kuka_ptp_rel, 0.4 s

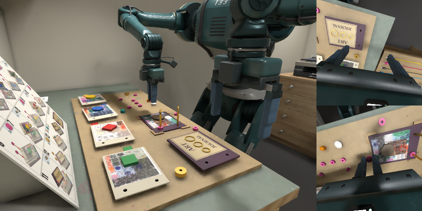R joints 95 15 -111 108 -92 70 -87, 362 -12 876, 1 -1 -100, 0 100 -1, 17. L joints 91 85 -95 116 -91 87 -149, 366 399 945, 0 0 -100, 0 100 0, 110. Torso joints 395. Base. Camera 664 649 1097, -42 -85 -32, -90 45 -1

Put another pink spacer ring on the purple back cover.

R: PTP_REL {A1 0.30, A2 -13.89, A3 5.47, A4 -9.66, A5 4.61, A6 4.27, A7 3.67}
R: GRIP(11.4)
